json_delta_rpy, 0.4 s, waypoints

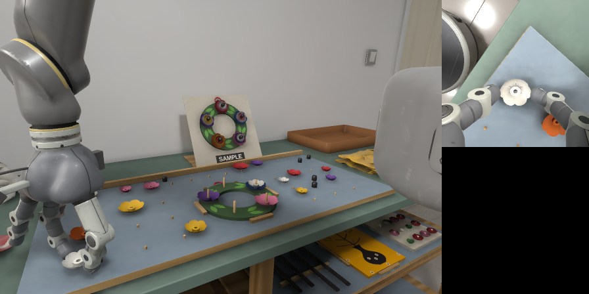R 501 320 56, 0 0 -100, 90 43 0, 41, tips 0 -33 176, 30 115 165, 0 31 178, -30 115 165. Base. Camera 79 352 327, 77 -58 -27, -60 -80 0

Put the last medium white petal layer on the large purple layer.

{"arm": {"position": {"x": 15.5, "y": -64.0, "z": 39.9}, "rotation": {"roll": 0.3, "pitch": 0.2, "yaw": -1.6}, "grip": 0.17, "thumb": {"thumb_x": 0.0, "thumb_y": 2.9, "thumb_z": -0.7}, "index": {"index_x": 0.0, "index_y": -3.8, "index_z": 2.3}, "middle": {"middle_x": 0.0, "middle_y": -4.7, "middle_z": -0.9}, "ring": {"ring_x": 0.0, "ring_y": -4.1, "ring_z": 2.7}}}
